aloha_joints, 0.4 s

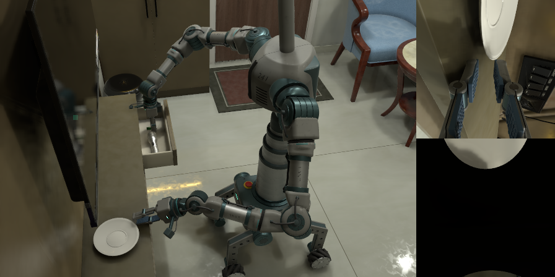R joints 79 52 -103 83 -100 61 -145, 514 -350 19, -1 0 -100, 0 -100 0, 38. L joints 19 47 -23 107 16 -32 -56, 612 309 168, 90 -17 -39, 39 -7 92, 20. Torso joints 233. Base. Camera 549 1206 1319, -14 -73 -67, -98 19 0
[0.323, 0.816, -0.397, 1.863, 0.281, -0.560, -0.983, 0.20, 1.377, 0.900, -1.798, 1.445, -1.741, 1.059, -2.527, 0.39, 0.233, 0.000, 0.000, 0.000]

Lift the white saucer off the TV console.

[0.184, 0.890, -0.294, 1.944, 0.311, -0.528, -0.974, 0.21, 1.377, 0.900, -1.798, 1.444, -1.741, 1.059, -2.527, 0.39, 0.234, 0.000, 0.000, 0.000]
